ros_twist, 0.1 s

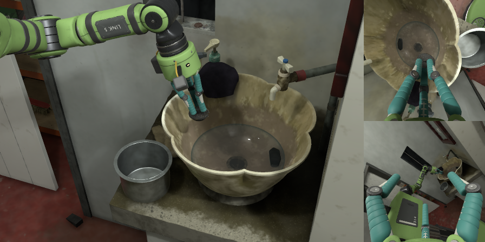R 410 -118 617, 2 100 -7, 94 -5 -32, 102. L 364 493 236, 35 -5 -94, -60 -78 -18, 13. Camera 643 -263 912, -29 69 -67, 93 35 -4

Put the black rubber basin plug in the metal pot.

right_twist: {linear: {x: 0.000, y: 0.000, z: 0.000}, angular: {x: 0.00, y: 0.00, z: 0.00}}
right_gripper: {position: 0.102}
left_twist: {linear: {x: -0.197, y: -0.118, z: 0.002}, angular: {x: 0.01, y: 0.03, z: -0.30}}
left_gripper: {position: 0.000}
